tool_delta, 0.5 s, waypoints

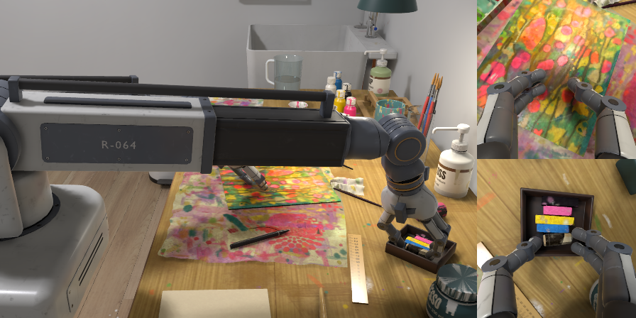R 329 541 760, 31 94 16, 79 -16 -59, 41, tips 0 -30 145, 12 29 147, -12 29 146. L 43 543 1014, 53 79 30, 50 -1 -86, 30, tips 0 24 146, 12 -23 147, -12 -23 147. Camera 570, 0 43 90, 100 0 0

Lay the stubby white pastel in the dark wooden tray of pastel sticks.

R505504483500500500501t500500500i500500500m500501500 L503500496500500500501t500501500i500500500m500499500
